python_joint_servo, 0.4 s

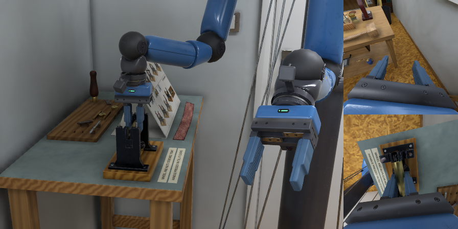R joints -24 12 91 2 -102 143, 479 -33 118, 2 4 -100, 87 -49 -1, 22. L joints 42 -9 119 0 -55 167, 432 532 231, 61 55 -57, 55 -81 -18, 66. Torso joints 845. Base. Camera 776 984 514, -35 -88 -32, -93 37 1
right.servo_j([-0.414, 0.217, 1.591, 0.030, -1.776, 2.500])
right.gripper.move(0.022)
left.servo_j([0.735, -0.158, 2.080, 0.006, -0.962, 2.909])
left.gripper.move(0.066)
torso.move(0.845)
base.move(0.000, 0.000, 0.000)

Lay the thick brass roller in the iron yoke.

right.servo_j([-0.428, 0.240, 1.535, 0.001, -1.782, 2.507])
right.gripper.move(0.037)
